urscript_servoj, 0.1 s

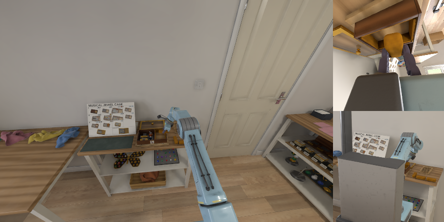R joints -5 64 -4 52 14 75 65, 760 126 905, 6 46 -89, -99 14 1, 27. Torso joints 524. Base. Camera 29 176 1534, 85 -8 -52, -10 -100 0
servoj([-0.0841, 1.1159, -0.0769, 0.9000, 0.2395, 1.3134, 1.1292])
rq_move(159)
set_torso([0.524])
set_base([0.000, 0.000, 0.0000])

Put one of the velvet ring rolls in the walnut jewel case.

servoj([-0.0886, 1.1404, -0.0234, 0.8886, 0.2244, 1.3405, 1.0171])
rq_move(192)
set_base([0.000, 0.000, -0.0001])
